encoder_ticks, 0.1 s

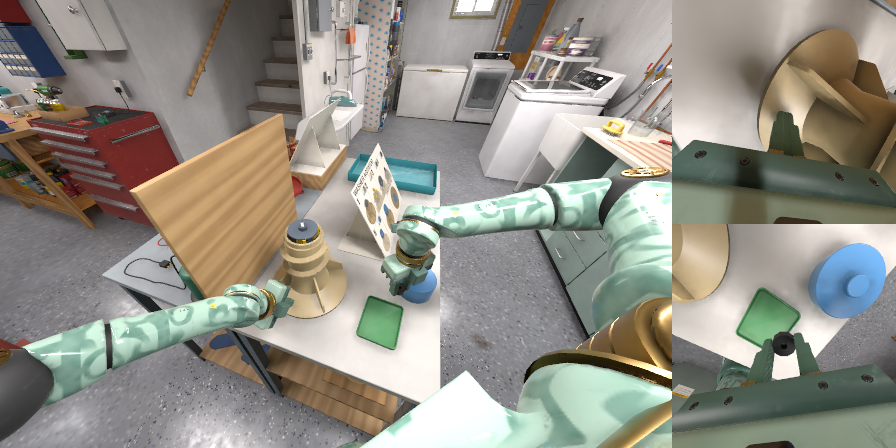R joints 91 73 -112 125 -130 83 -147, 339 -329 958, 1 0 -100, -3 -100 0, 29. L joints 73 9 -112 76 59 -33 134, 492 -69 851, 32 -49 -81, 45 -67 59, 0. Torso joints 408. Base. Head -26 41. Camera 118 -38 1454, 68 -34 -65, -44 -90 0
3083,2881,770,3473,565,2990,378,29,2875,2154,774,2909,2724,1669,3569,0,408,0,0,2048,1747,2512

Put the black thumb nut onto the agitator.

3162,2790,783,3429,635,3049,376,0,2873,2151,772,2903,2728,1672,3565,1,409,0,0,2048,1748,2512
